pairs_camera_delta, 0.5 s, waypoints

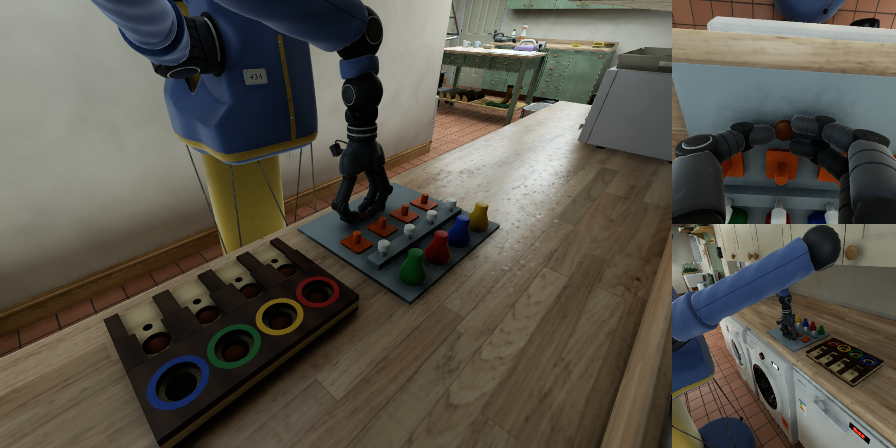R 59 -18 737, 4 87 50, 72 -37 58, 17, tips 0 -22 158, 15 17 160, -15 17 160. Camera 1310, 1 -84 -54

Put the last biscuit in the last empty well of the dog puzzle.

position x=-6 y=-14 z=-20 rotation rx=+0.5 ry=+0.5 rz=+0.0 grip=-17 thumb thumb_x=+0 thumb_y=+7 thumb_z=-3 index index_x=+0 index_y=-6 index_z=-2 middle middle_x=+0 middle_y=-6 middle_z=-2
